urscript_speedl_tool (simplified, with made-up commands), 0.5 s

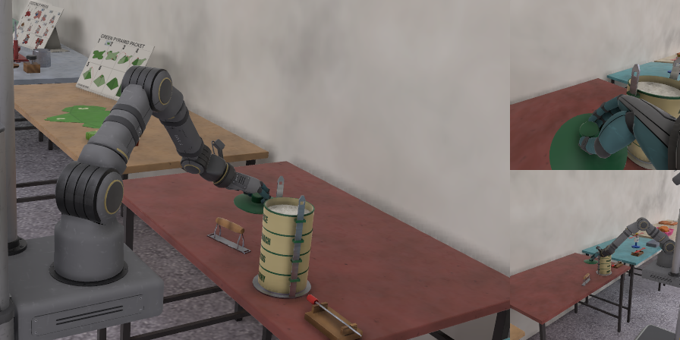R 58 657 1802, 31 67 67, 91 0 -42, 26, tips 14 20 104, 18 59 105, 4 59 105. Base. Camera 1589, 2 31 95, 100 -8 0

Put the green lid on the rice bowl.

speedl(in_tool([0.147, 0.102, -0.128, -0.12, 0.00, 0.11]), a=5)
rq_move(220)
set_thumb([0.000, 0.000, 0.000])
set_index([0.000, 0.000, 0.000])
set_middle([0.000, 0.000, 0.000])
set_base([0.000, 0.000, 0.000])
